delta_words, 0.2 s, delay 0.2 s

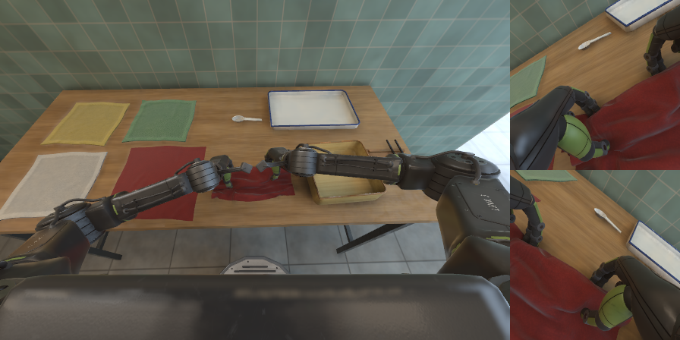R 58 571 364, -14 99 -1, -21 -2 98, 41, tips 15 17 124, 24 72 125, 6 74 125, -10 40 66, -22 39 60. L -90 571 336, 16 99 2, 12 0 -99, 48, tips 15 -15 125, 24 -76 125, 7 -80 125, -10 -40 66, -22 -39 60. Base. Head 0 57. Camera 586, 0 84 54, 100 0 0

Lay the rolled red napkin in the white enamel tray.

R down 2 tipaway 0 close 7t500500500i500492500m500494501r499500500l500500499 L right 1 down 2 near 1 tipaway 0 close 13t500494500i500508500m500507500r500500500l500500500 B500500500
